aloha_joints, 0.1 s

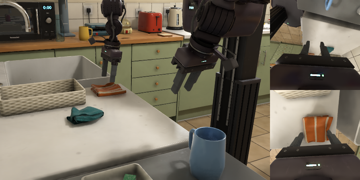R joints 97 51 -117 117 -65 -13 -27, 426 -204 922, 14 0 -99, 0 -100 0, 85. L joints 101 85 -103 115 -71 20 40, 406 295 1021, 5 -43 -90, 99 12 0, 37. Torso joints 792. Base. Camera 848 890 1258, -43 -85 -32, -90 44 2
[1.760, 1.480, -1.804, 2.011, -1.233, 0.349, 0.703, 0.33, 1.690, 0.892, -2.035, 2.043, -1.140, -0.227, -0.465, 0.77, 0.792, 0.000, 0.000, 0.000]

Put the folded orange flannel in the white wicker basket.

[1.760, 1.480, -1.804, 2.010, -1.233, 0.349, 0.702, 0.33, 1.640, 0.903, -2.058, 2.010, -1.087, -0.266, -0.510, 0.72, 0.792, 0.000, 0.000, 0.000]
